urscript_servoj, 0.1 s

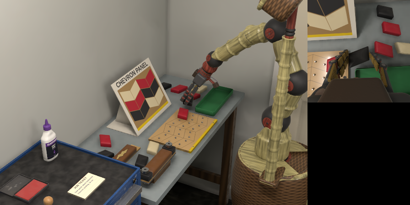R joints 18 -19 41 109 25 23 -42, 536 -111 71, 48 2 -88, 5 -100 0, 73. Torso joints 24. Camera -486 1854 1268, 47 -74 -49, -85 -53 0
servoj([0.3078, -0.3259, 0.7128, 1.9067, 0.4380, 0.4067, -0.7250])
rq_move(114)
set_torso([0.024])

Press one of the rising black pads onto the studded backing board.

servoj([0.2835, -0.4038, 0.6816, 1.9915, 0.3906, 0.4284, -0.6557])
rq_move(135)
